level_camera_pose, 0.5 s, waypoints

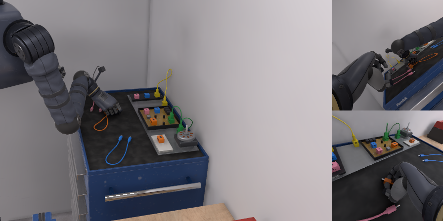R -182 839 1621, 29 89 36, 78 0 -62, 1, tips 18 34 106, 18 57 109, 7 44 68, -10 40 61, -21 39 55. L -432 718 1680, 74 67 -3, -67 74 4, 8, tips 17 -30 106, 18 -64 108, 6 -43 74, -10 -40 66, -21 -39 60. Base. Camera 841, 3 45 89, 100 -6 0
R455710655529589536578500438001t500500500i500500500m500500500r500500500l500500500 L392680670574567497433574504008t500500500i500500500m500500500r500500500l500500500 B500500500

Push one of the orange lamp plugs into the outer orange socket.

R455703651524592532581500441000t503523486i505478484m500501495r500501497l500501497 L392680670574567497433574503009
